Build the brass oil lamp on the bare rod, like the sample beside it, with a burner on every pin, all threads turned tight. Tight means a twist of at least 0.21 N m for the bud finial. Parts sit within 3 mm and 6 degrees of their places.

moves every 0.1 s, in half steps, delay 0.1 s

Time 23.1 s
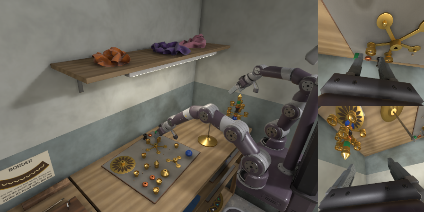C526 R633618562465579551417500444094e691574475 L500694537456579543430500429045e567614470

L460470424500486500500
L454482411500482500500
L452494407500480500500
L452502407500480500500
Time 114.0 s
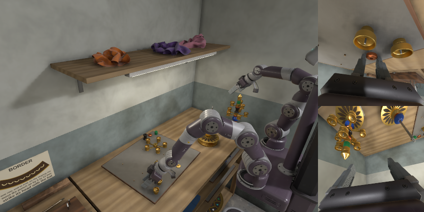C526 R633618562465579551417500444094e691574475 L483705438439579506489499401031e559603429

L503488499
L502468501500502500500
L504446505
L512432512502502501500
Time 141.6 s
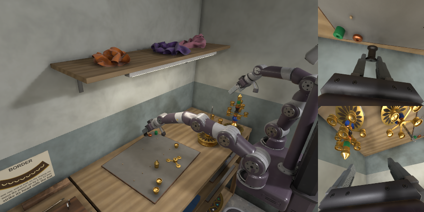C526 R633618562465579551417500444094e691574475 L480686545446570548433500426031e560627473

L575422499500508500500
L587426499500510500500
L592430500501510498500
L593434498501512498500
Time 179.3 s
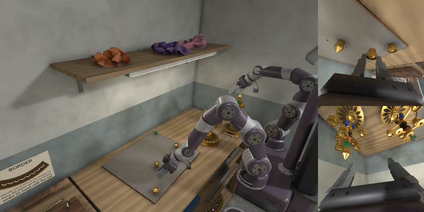C526 R633618562465579551417500444094e691574475 L504687444440579512481500402030e579583431

L557438579500524500500
L561442584500526500500
L563448588501528498500
L566450592501530498500
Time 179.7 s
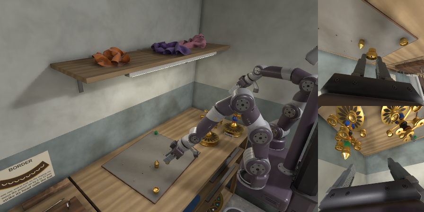C526 R633618562466579551417500444094e691574475 L516675460442579521465499406030e593577432

L566452595501530498500
L567452597500532500500
L569454598500532500500
L571456598500532500500
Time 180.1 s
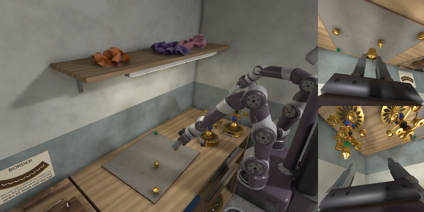C526 R633618562465579551417500444094e691574475 L529665478448579532446499416030e604574431

L571458598503532499500
L571460595503532499500
L571462595501532498500
L571464595501532498500
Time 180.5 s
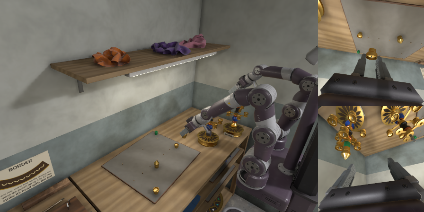C526 R633618562465579551417500444094e691574475 L543657496456579543429499429030e609573431

L571464595501530498500
L570464592501528498500
L570466592500524500500
L571466595502522501500
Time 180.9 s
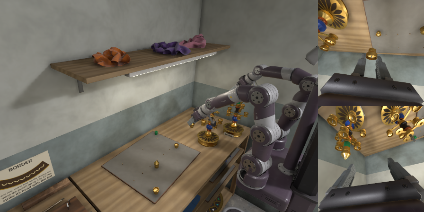C526 R633618562465579551417500444094e691574475 L557650515466579550417499444030e609573435

L570468592503518499500
L568470591503514499500
L568472591501514498500
L567476590501514498500
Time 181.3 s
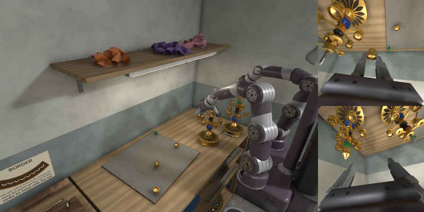C526 R633618562465579551417500444094e691574475 L571643534471579554411499454030e609575443

L566480587503514499500
L556486574503512499500
L544492555502510501500
L527498533
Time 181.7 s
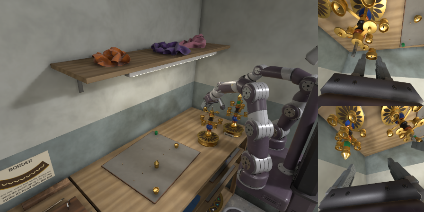C526 R633618562465579551417500444094e691574475 L583640550476579556408500462030e610578453

hold
L502498501501502498500
hold
hold
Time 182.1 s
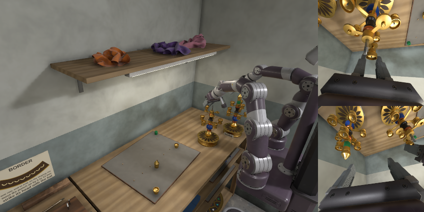C526 R633618562465579551417500444094e691574475 L585640553478579557407500464030e610578454

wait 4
L499498497
hold
hold
hold
L499502497
L499504497
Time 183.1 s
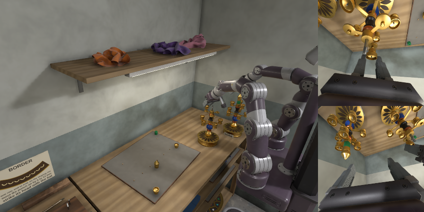C526 R633618562465579551417500444094e691574475 L585640553478579557407500464030e610578454

L499506497
L501508498
L501510498
L501508498
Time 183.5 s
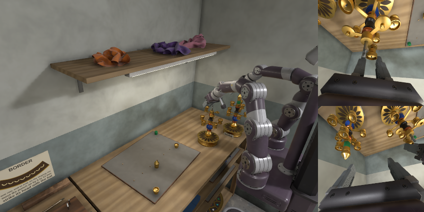C526 R633618562465579551417500444094e691574475 L585642553478579557407500464030e610579455

L499508497
L499508497
hold
hold
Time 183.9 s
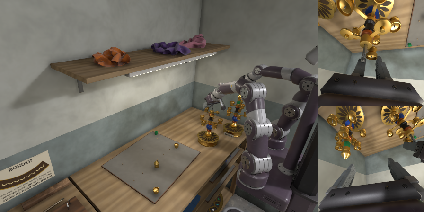C526 R633618562465579551417500444094e691574475 L585644553478579557407500464030e610579455

L501500498
hold
hold
hold
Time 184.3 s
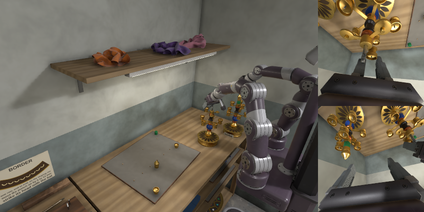C526 R633618562465579551417500444094e691574475 L585644553478579557407500464030e610579455

L499500497500500500515
hold
hold
hold
L499490497
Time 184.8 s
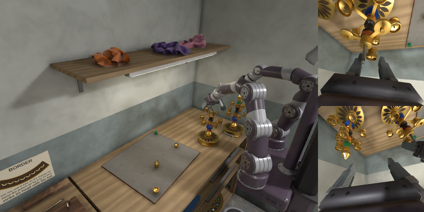C526 R633618562465579551417500444094e691574475 L585644553478579557407500464045e610579455

L499474497
L493462489500498500500
L482464472500496500500
L468476452500492500500
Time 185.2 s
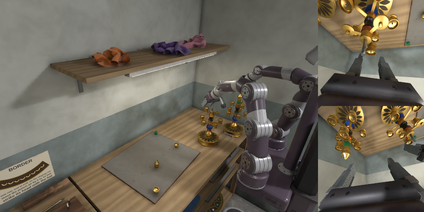C526 R633618562465579551417500444094e691574475 L584638550477579557407500463045e610577452

L451492430500488500500
L442506415500486500500
L437518407500484500500
L436526405500484500500
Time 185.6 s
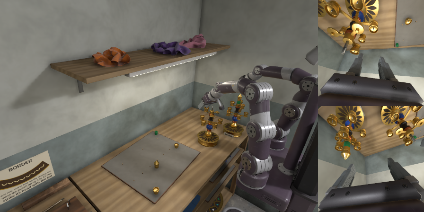C526 R633618562465579551417500444094e691574475 L572639535472579555411500454045e610574441

L436532405497482501500
L437536407497482501500
L437540407499480502500
L437540407500480500500
